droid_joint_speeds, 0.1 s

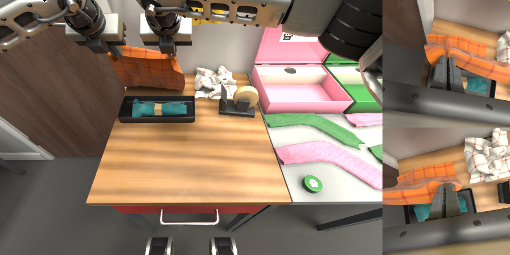R joints 97 3 -92 75 -117 79 75, 575 55 1007, 59 1 -81, 1 -100 0, 3. L joints 80 46 -69 101 -123 82 52, 574 209 1008, 59 0 -81, 0 -100 0, 2. Torso joints 383. Base. Head 0 52. Camera 115 0 1249, 62 0 -79, 0 -100 0

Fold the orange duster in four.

[0.20, 0.09, 0.04, 0.32, -0.15, 0.10, 0.22, 0.95, 0.13, 0.10, 0.11, 0.26, -0.07, 0.08, 0.09, 0.96, 0.000, 0.000, 0.000, 0.00, 0.00, 0.00]
